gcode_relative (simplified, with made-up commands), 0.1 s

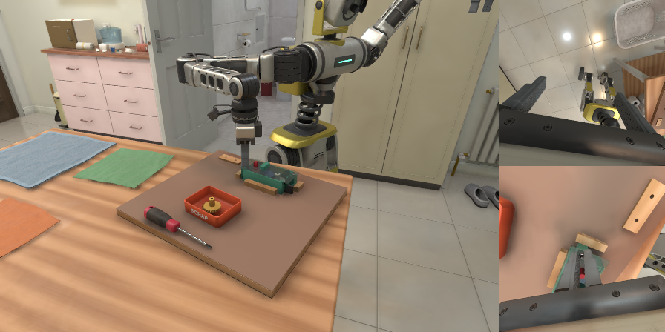R 137 -464 1002, 0 0 -100, -79 62 0, 9. L 386 266 1375, 0 0 -100, 0 -100 0, 110. Base. Camera 733 -957 1400, -67 57 -47, 65 76 0

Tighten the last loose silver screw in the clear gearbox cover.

T1 G91 G1 X0.0 Y0.0 Z0.0 A0.0 B0.0 C-11.8 S0.0
